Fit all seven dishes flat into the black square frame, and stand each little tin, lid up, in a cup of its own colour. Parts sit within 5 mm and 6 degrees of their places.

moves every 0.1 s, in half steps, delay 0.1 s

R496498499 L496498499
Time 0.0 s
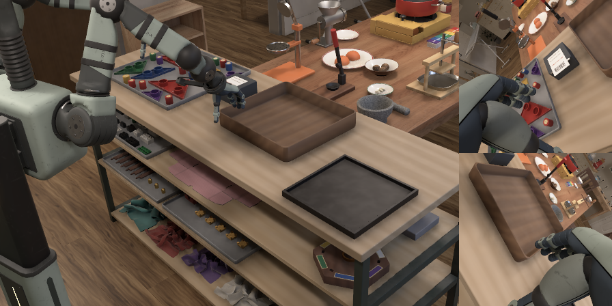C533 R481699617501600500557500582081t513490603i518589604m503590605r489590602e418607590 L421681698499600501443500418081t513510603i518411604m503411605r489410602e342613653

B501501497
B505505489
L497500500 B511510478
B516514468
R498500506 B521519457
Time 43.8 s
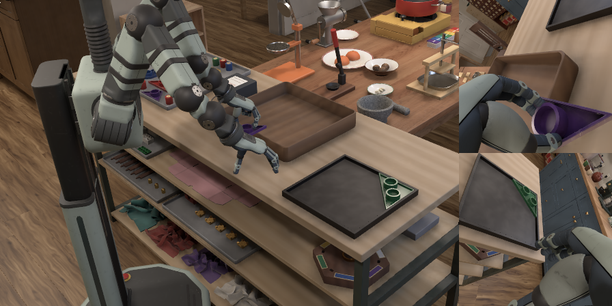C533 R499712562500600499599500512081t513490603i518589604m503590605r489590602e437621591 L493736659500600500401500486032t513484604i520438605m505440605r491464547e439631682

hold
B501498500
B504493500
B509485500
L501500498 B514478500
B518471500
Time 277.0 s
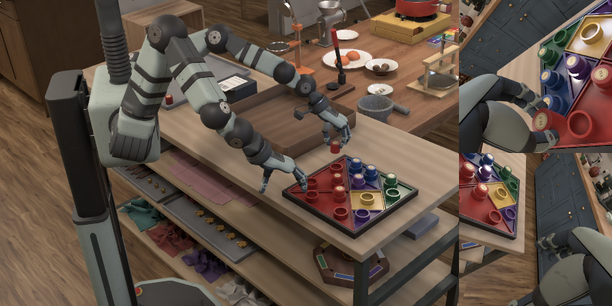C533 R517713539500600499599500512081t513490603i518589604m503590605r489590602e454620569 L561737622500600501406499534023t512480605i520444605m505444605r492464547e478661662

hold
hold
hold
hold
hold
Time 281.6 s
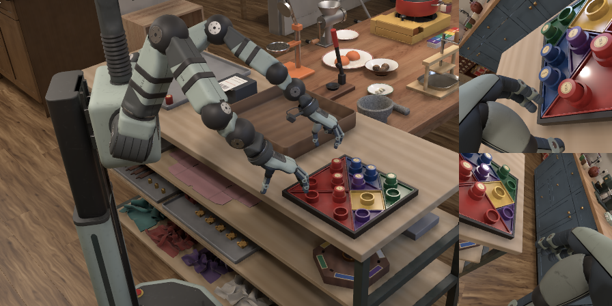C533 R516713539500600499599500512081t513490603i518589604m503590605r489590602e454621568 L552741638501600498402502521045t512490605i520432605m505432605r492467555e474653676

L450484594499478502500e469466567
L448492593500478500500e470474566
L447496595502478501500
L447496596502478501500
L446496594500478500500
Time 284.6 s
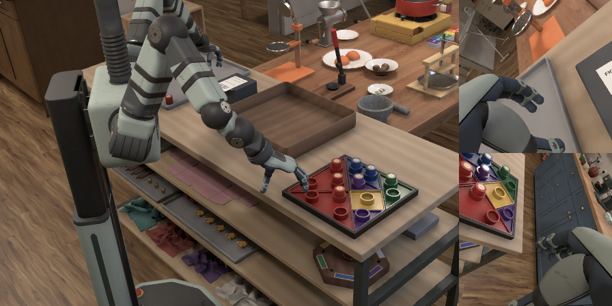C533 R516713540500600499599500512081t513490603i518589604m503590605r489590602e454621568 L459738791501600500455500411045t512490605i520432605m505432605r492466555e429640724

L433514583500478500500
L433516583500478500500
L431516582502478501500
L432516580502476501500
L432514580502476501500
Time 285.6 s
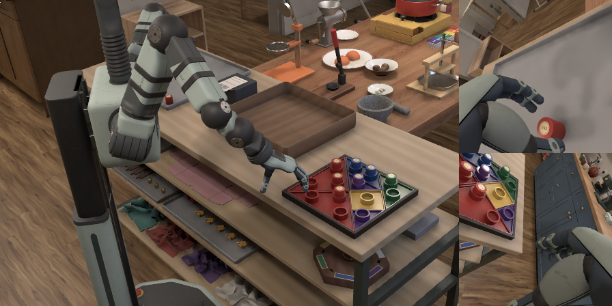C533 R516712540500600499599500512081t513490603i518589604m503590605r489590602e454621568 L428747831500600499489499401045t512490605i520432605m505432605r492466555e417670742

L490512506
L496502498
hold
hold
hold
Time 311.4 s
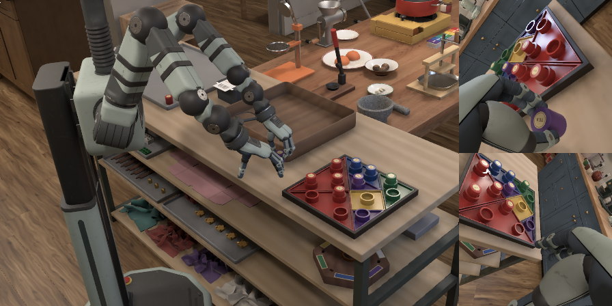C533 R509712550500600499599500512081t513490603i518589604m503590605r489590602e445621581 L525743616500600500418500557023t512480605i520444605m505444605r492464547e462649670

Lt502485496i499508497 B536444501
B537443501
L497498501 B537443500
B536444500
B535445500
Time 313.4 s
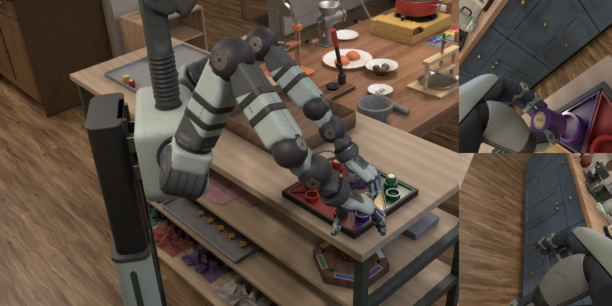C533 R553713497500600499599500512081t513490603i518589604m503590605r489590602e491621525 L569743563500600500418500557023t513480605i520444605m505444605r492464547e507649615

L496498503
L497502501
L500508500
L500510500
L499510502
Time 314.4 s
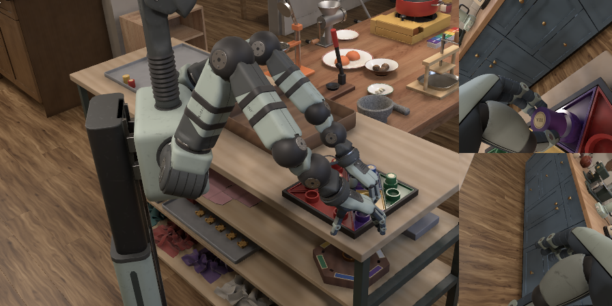C533 R553713497500600499599500512081t513490603i518589604m503590605r489590602e491621526 L569748563499600500418499557023t513480605i520444605m505444605r492464547e509653614

L500510500
L499510502
L496510503e509514509
L496510503
L499508502
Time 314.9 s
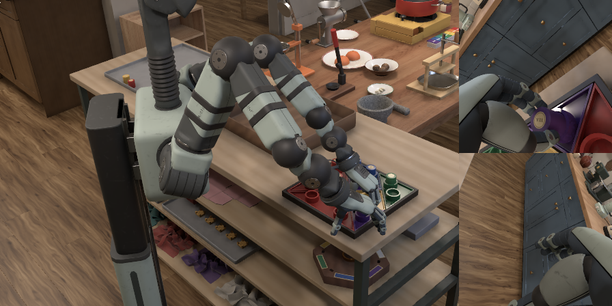C533 R553713497500600499599500512081t513490603i518589604m503590605r489590602e491620526 L569751563499600500418499557023t513480605i520444605m505444605r492464547e511655615

L499510502
L497510501e507516508
hold
hold
L496500503
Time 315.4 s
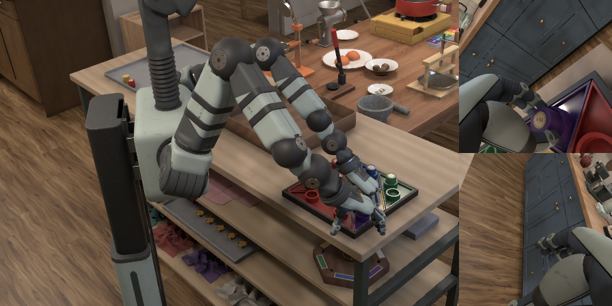C533 R553713497500600499599500512081t513490603i518589604m503590605r489590602e491621526 L569753563499600500418499557024t513480605i520444605m505444605r492464547e512657616

hold
Lt501488497i499506499m500506498
Lt500495499i500502499m500502499
Lt500501500i500499500m500499500
L497498501
L497496501t500501500i500499500m500499500
L497494501t500501500i500499500m500499500
L499492502t500502500i500497500m500497500
L499482502t500506500i500494500m500493500r500501502
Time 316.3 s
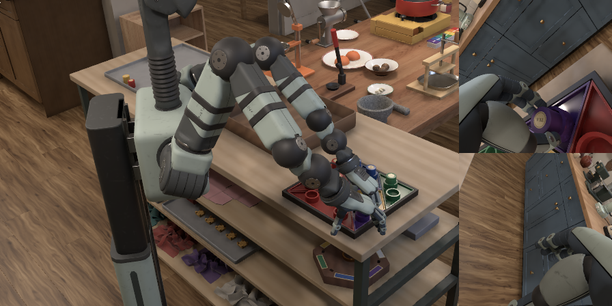C533 R553713497500600499599500512081t513490603i518589604m503590605r489590602e491621526 L569752563499600500418499557030t512483605i520440605m505441605r492464547e512657616

L497470505t500508500i500491500m500490500r500501504
L496466527500494500500t500506500r500501504
L496466554498486499500r500501505
L496476581498478499500r500501504
L495486602500472500500r500500504
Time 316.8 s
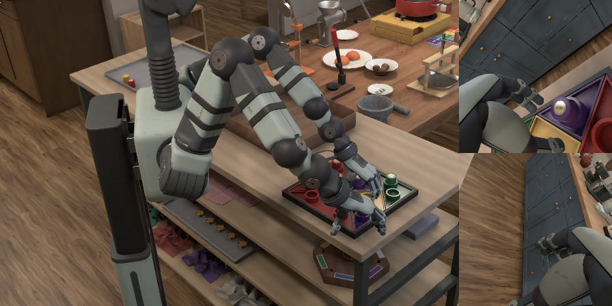C533 R553713497500600499599500512081t513490603i518589604m503590605r489590602e491621526 L569745576499600499411500546045t512490605i520432605m505432605r492466554e508649623

L493490610500468500500r500500502
L489492608500468500500
L487494607500468500500
L486494607500468500500
L482494609502468501500
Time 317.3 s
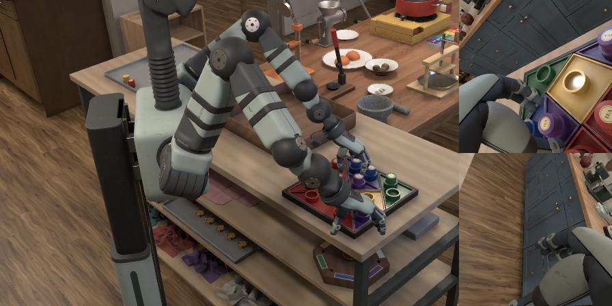C533 R553713497500600499599500512081t513490603i518589604m503590605r489590602e491621526 L567743603500600499402500520045t512490605i520432605m505432605r492466555e503643638

L479492608502468501500
L477492607500468500500
L474494603500468500500
L471494604500466500500e473492551
L469492605500464500500
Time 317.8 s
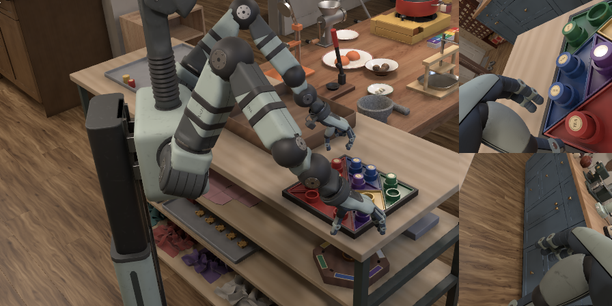C533 R553713497500600499599500512081t513490603i518589604m503590605r489590602e491621525 L561741632500600499401500489045t512490605i520432605m505432605r492466555e496639652

L465492603499464502500
L464492600502466501500
L461494599502466501500
L456494599500464500500
L453494595500464500500
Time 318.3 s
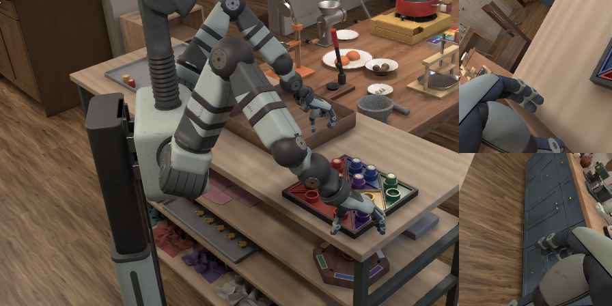C533 R553713497500600499599500512081t513490603i518589604m503590605r489590602e491621525 L550739663500600499411500454045t512490605i520432605m505432605r492466555e486636663

L451496592502464501500
L450496589502466501500
L446494587500466500500
L442494587500464500500e462502533
L441496585500464500500e463504531
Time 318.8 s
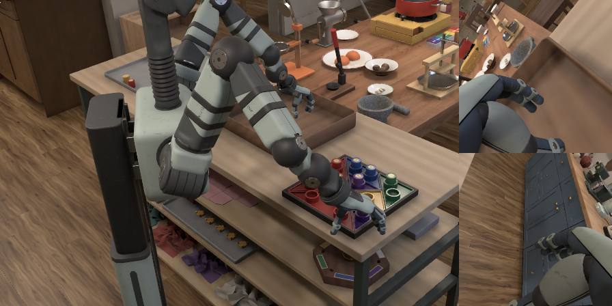C533 R553713497500600499599500512081t513490603i518589604m503590605r489590602e491621525 L536738687501600499432500427045t512490605i520432605m505432605r492466555e475636672

L438496581500464500500e465502525
L435496577501466503500e466500519
L433494574501466503500e464502518
L428494574502464501500e463502517
L426494573500464500500e467500513
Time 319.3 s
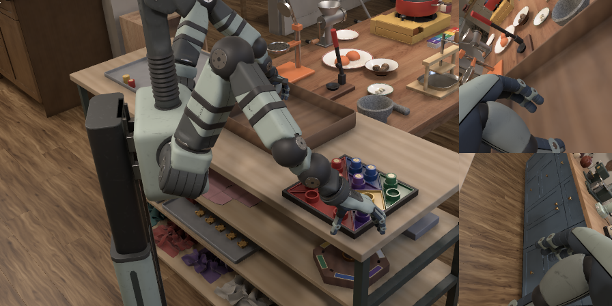C533 R553713497500600499599500512081t513490603i518589604m503590605r489590602e491621525 L520737707500600499456499410045t512490605i520432605m505432605r492466555e464636678

L424496569500464500500e484490497
L420496568502464501500e504480478
L418496567502464501500e517478470
L416496563500466500500e523484471
L412494562500466500500e527490477
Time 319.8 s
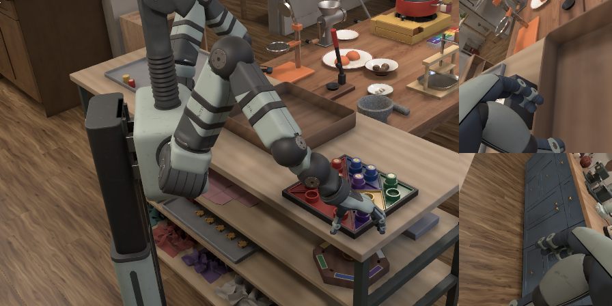C533 R553713497500600499599500512081t513490603i518589604m503590605r489590602e491621526 L498736726501600499488499401045t512490605i520432605m505432605r492466555e464632674

L408494560500464500500e530498484
L407496554501464503500e534506490
L405498554501466503500e532514498
R499500497 L404498551500466500500e512516512
L403498548500466500500e498518523
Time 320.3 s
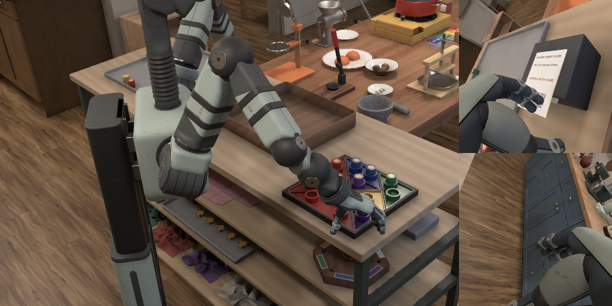C533 R553713497500600499599500512081t513490603i518589604m503590605r489590602e491621526 L470735743501600499525499403045t512490605i520432605m505432605r492466555e470633672

L399500546500466500500e498522528
L399510542502468501500
L401518538502468501500
L402524537500468500500
L401526534500470500500
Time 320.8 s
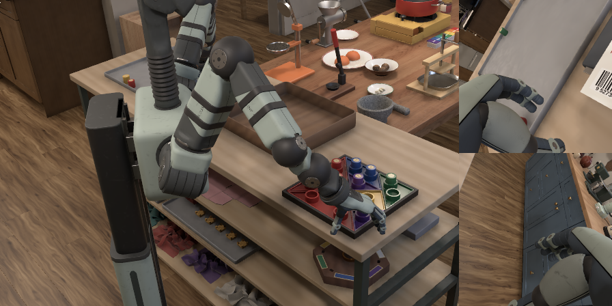C533 R553713498500600499599500512081t513490603i518589604m503590605r489590602e491621525 L444740755501600499553499415045t512490605i520432605m505432605r492466555e465641682

L397528532502470501500e475546541
L401526529501470503500e483550539
L413522524499474502500e479544534
L424518519500478500500e473538529
L445520513503484499500
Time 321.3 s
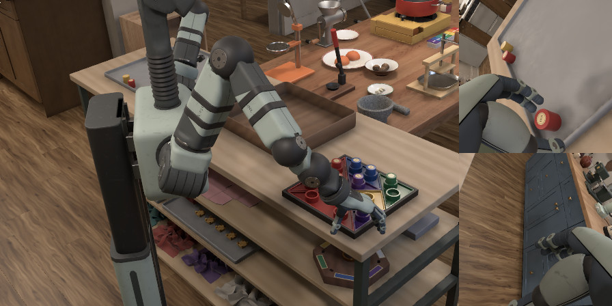C533 R553713498500600499599500512081t513490603i518589604m503590605r489590602e492621525 L420747762500600499572499430045t512490605i520432605m505432605r492466555e458652692

L463520507502490501500
L479512501
L494504499500498500500
hold
L499498497
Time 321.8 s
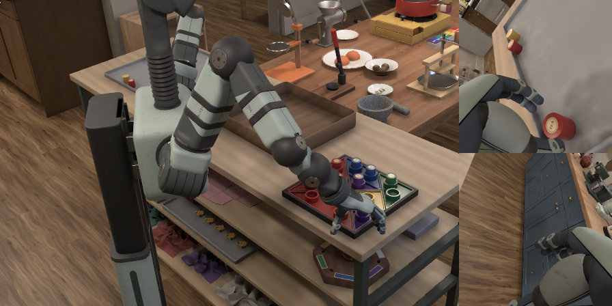C533 R553713497500600499599500512081t513490603i518589604m503590605r489590602e491621525 L417749763500600499574500433045t512490605i520432605m505432605r492466555e455656694

Lt500499500i500502501m500501500
L499506497t500495500i500505501m500505500
L500516496501500503500i500505500
L498520495t500495500i500506500m500505500
L500518496t500496500i500506500m500505500
L499512497t500495500i500506500m500505500
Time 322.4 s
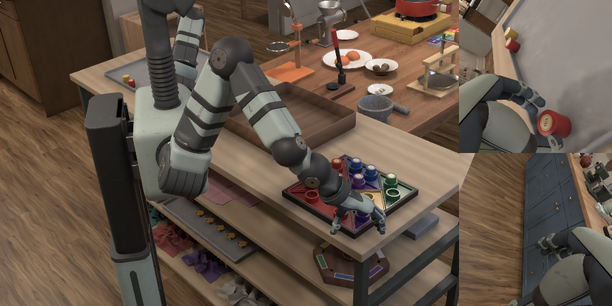C533 R553713498500600499599500512081t513490603i518589604m503590605r489590602e491621525 L417753762499600500574501433035t512485605i520438606m505437605r492466555e455659696

L499506497t500495500i500506500m500505500
L499502497t500495500i500507500m500505500
Lt500500499i500501500m500505500
Lm500503500
L498498499t501492499i499505499m500502499
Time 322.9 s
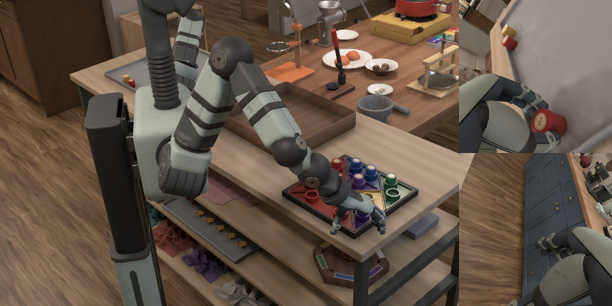C533 R553713497500600499599500512081t513490603i518589604m503590605r489590602e491621525 L417754762499600500574501433026t512483604i520444606m505444606r492466555e455659696

L498492499t501486497i499508498m500503498r500500498
L496484498t501486498
L499470497r500500497
L502458496m500504499
L514452494500504500500r500500498
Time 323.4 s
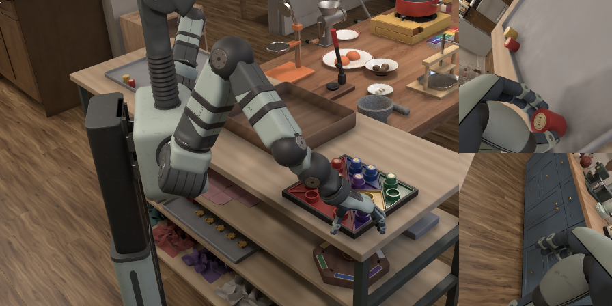C533 R553713498500600499599500512081t513490603i518589604m503590605r489590602e491621525 L417749762499600500574501433024t512480605i521445606m505443605r492466552e456656694

L534448490500512500500m500505498r500500498
L562456482500520500500
L588466474500526500500t502488497i499508498r500500498
L597472470500530500500r500500498
L598470468500532500500
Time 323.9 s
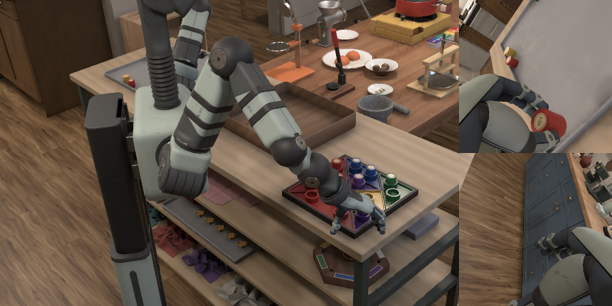C533 R553713497500600499599500512081t513490603i518589604m503590605r489590602e491621525 L436738757499600500560501420023t512480605i521445606m505444605r492466550e465644685

L596468467500532500500r500499498
L595468464499532497500
L595474462499532497500
L594484459500532500500
L595492455500534500500i498508498r500499499
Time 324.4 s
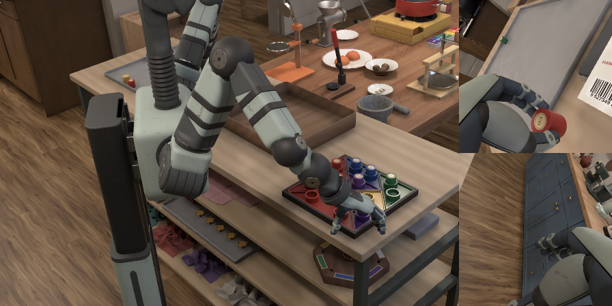C533 R553713497500600499599500512081t513490603i518589604m503590605r489590602e491621525 L460732749499600501535501406023t512480605i521445606m505444605r492465548e475636672

L596496454498536499500
L593498452500536500500
L588500447501534498500
L585500446499534497500
L585500444498536499500
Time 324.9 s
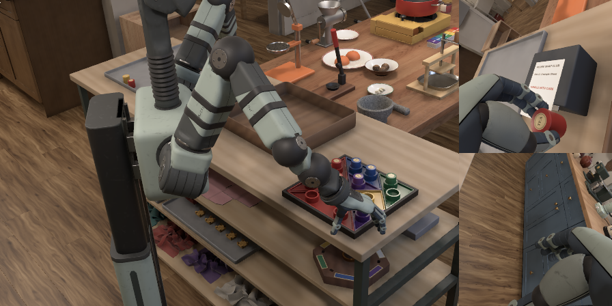C533 R553713497500600499599500512081t513490603i518589604m503590605r489590602e491621525 L488732734499600501499501400023t512480605i520445606m505444605r492464547e482632662

L579502443500536500500
L578502440501536498500
L575502439501536498500
L571500437500534500500
L567502435498534499500
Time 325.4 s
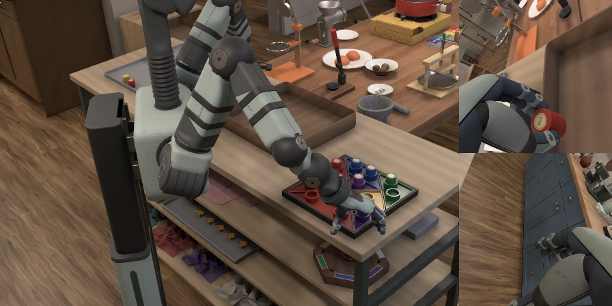C533 R553713497500600499599500512081t513490603i518589604m503590605r489590602e491621525 L510733718499600501467501406023t512480605i520445606m505444605r492464547e487631652

L567502432498536499500
L563502431500536500500
L559502429500534500500
L556500427499534497500
L554500426499536497500
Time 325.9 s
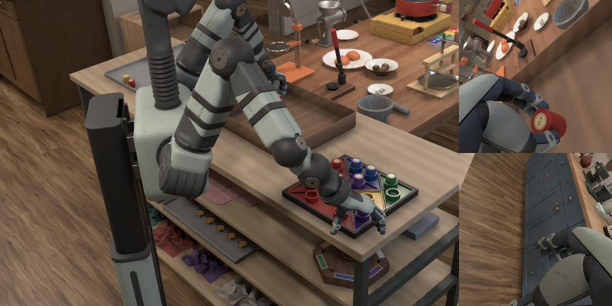C533 R553713497500600499599500512081t513490603i518589604m503590605r489590602e491621525 L526734701499600501440500420023t512480605i520445606m505444605r492464547e490630644

L550502424500536500500
L548502421500536500500
L544502419498534499500
L544502415498534499500
L540502415500534500500
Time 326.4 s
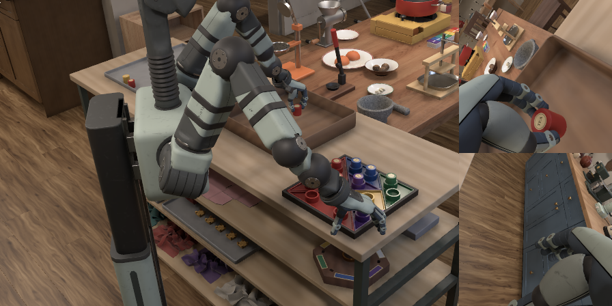C533 R553713497500600499599500512081t513490603i518589604m503590605r489590602e491621525 L541735677500600501415500447023t512480605i520445606m505444605r492464547e492630636

L539502412500536500500
L535502410499536497500
L531502410499536497500
L525502408500536500500t502487497m500504499e508508461
L524502405500536500500
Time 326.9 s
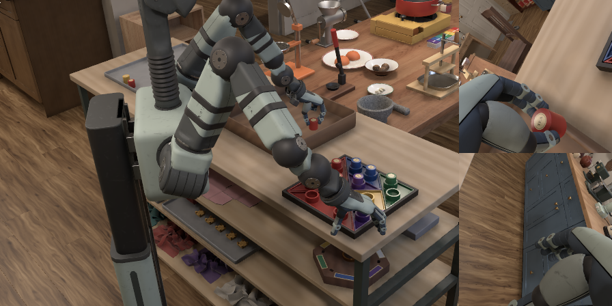C533 R553713497500600499599500512081t513490603i518589604m503590605r489590602e491621525 L549736655501600501403501475023t512480605i520445606m505444605r492464547e493630626

L522504401500536500500e503506475
L520504401498534499500e503502490
L517502401498534499500e502502496
L514502398498536499500e504504497
L511504396500536500500t502486497i498509497e506506487
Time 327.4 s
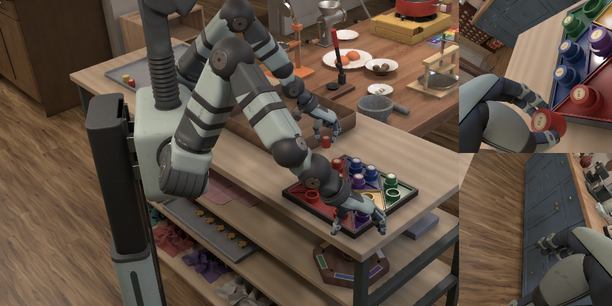C533 R553713497500600499599500512081t513490603i518589604m503590605r489590602e491621525 L555738627500600500400500508023t512480605i520445606m505444605r492464547e493631622

L507504394500534500500e511508492
L504504393500534500500m500505499e512510490
L501504394498534499500i499510497e513514495
L498504394498532499500t503485496e516516499
L497502396498532499500m500505498e518518495
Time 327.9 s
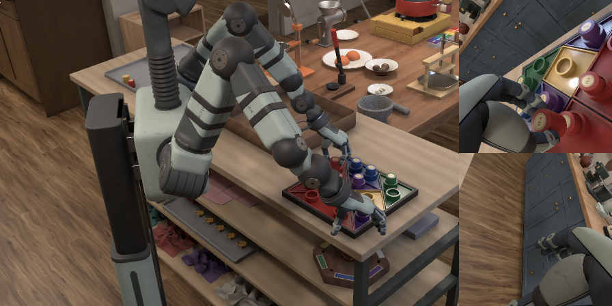C533 R553713497500600499599500512081t513490603i518589604m503590605r489590602e491621525 L557739595500600500410500543023t513480605i521445606m505444605r492464547e496634619

L494504395500532500500e520522490
L491506395500532500500t502485496i498510497e522526486
L489512408500528500500e526532493
L491520427498522499500e528534494
L495526455498512499500e528536498
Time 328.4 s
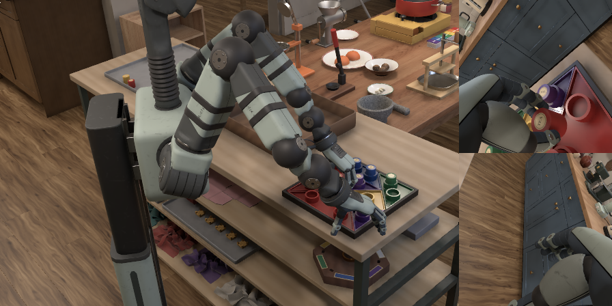C533 R553713497500600499599500512081t513490603i518589604m503590605r489590602e491621525 L555743569500600500424500565023t513480604i521445606m505444605r492464547e502641616

L496530480500506500500e528534507
L496520494e520524510
L498506499
hold
hold
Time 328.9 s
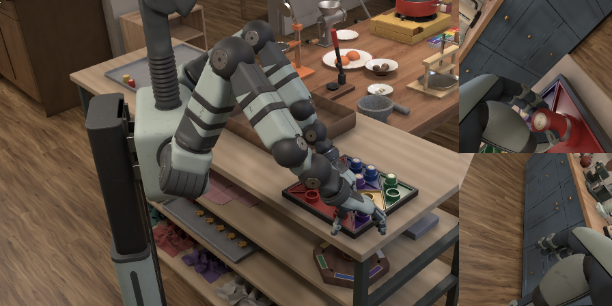C533 R553713497500600499599500512081t513490603i518589604m503590605r489590602e491621525 L555747566500600500426500567023t513480604i521445606m505444605r492464547e505645617

hold
hold
L497500505
L496500507
hold
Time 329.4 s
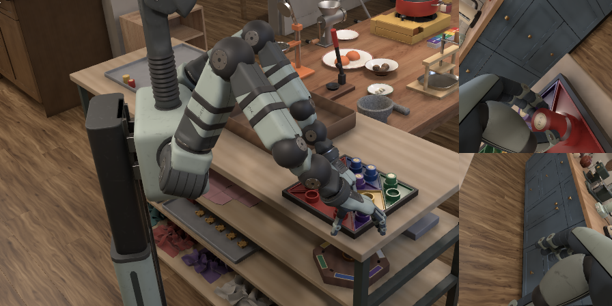C533 R553713497500600499599500512081t513490603i518589604m503590605r489590602e491621525 L555748566500600500426499567023t513480604i521445606m505444605r492464547e506645617

Lt501485496
hold
hold
L499500502
L500504500
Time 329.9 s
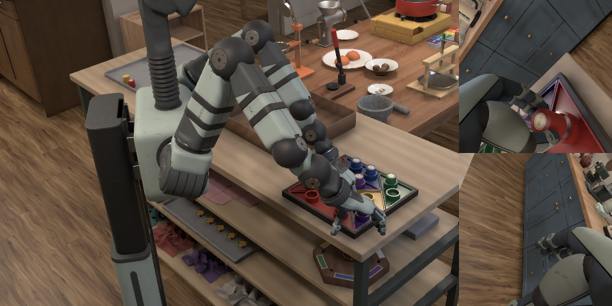C533 R553713497500600499599500512081t513490603i518589604m503590605r489590602e491621525 L555748566500600500426500567023t512480604i521445606m505444605r492464547e506645618

L500508500502500501500
L500510500
L499510502
L499508502
L497508501
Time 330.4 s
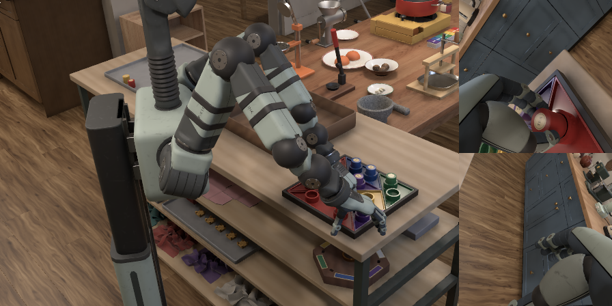C533 R553713497500600499599500512081t513490603i518589604m503590605r489590602e491621525 L556751566499600501426499567023t512480604i521445606m505444605r492464547e507647616

L497510501
L497510501
L497508501
hold
hold
